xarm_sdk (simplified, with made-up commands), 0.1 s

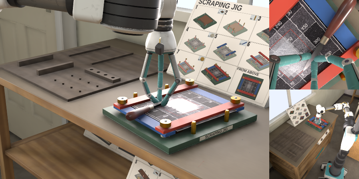R 448 -462 49, -3 -1 -100, 7 100 -1, 5, tips 0 -13 199, 2 5 198, -7 5 198. Base. Camera -528 -984 508, 79 49 -36, 53 -85 0
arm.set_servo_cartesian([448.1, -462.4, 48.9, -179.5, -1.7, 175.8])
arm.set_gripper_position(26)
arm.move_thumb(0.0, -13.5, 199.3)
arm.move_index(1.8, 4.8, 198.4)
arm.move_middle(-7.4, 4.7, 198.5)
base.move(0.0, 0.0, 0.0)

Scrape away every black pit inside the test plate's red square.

arm.set_servo_cartesian([419.8, -529.1, 45.2, -180.2, -1.8, 145.1])
arm.set_gripper_position(0)
arm.move_thumb(0.0, -6.0, 197.6)
arm.move_index(-2.6, -1.4, 195.9)
arm.move_middle(-2.2, 1.7, 196.6)
base.move(0.2, 0.4, 0.0)
